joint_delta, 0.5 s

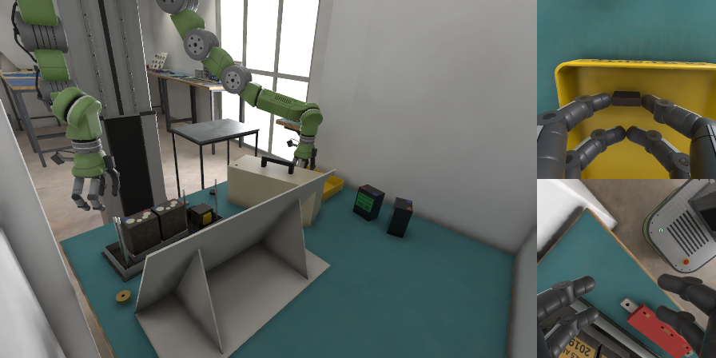R joints 4 -30 27 103 136 126 -7, 330 -217 92, -1 0 -100, -75 66 0, 60, tips 18 -37 138, 18 38 138, -18 38 139, -18 -38 139. L joints 30 31 9 37 152 93 33, 527 454 36, 0 0 -100, -1 100 0, 28, tips 18 22 146, 18 -23 146, -18 -8 141, -18 8 141. Torso joints 832. Base. Camera 1060 -357 494, -59 67 -45, 72 69 7

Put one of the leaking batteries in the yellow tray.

R500500500500500500500499t500501500i500499500m500500500r500500500 L500500500500500500500555t500529501i500472501m500458506r500542506 B500500500
